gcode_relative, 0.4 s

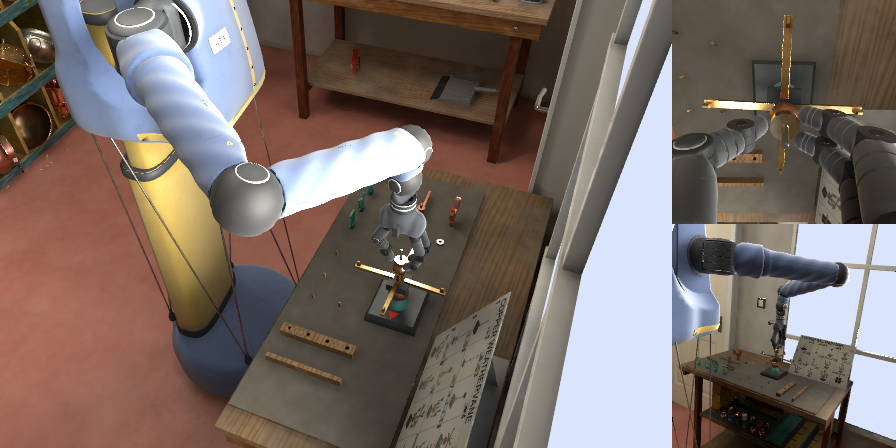R 678 -252 221, 1 1 -100, 99 -12 1, 29, tips 0 -29 177, 15 24 177, -15 22 178. Base. Camera 887 -1278 1413, -24 65 -72, 95 32 -3

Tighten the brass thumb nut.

G91 G1 X0.3 Y-0.7 Z-4.9 A0.1 B0.1 C20.4 S30.8
M100 (thumb) 0.0 0.7 -0.9
M100 (index) 0.0 1.0 1.1
M100 (middle) 0.0 4.3 0.0
